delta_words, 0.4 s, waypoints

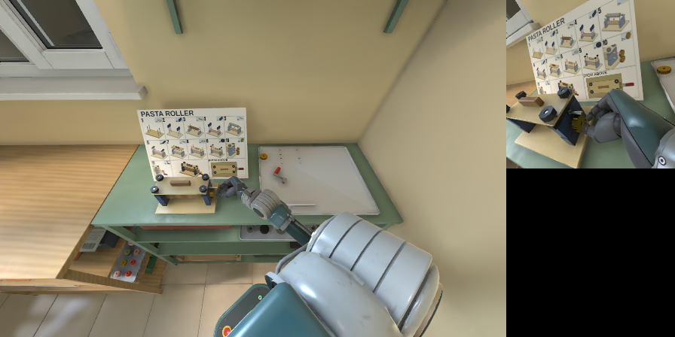R -133 567 352, -83 56 -1, -1 0 100, 0, tips 15 36 125, 16 58 126, 6 44 74, -10 40 66, -21 39 60. Base. Head -39 50. Camera 619, 0 77 64, 100 0 0

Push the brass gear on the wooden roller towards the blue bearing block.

R left 8t500500500i500500500m500500500r500500500l500500500 B500500500
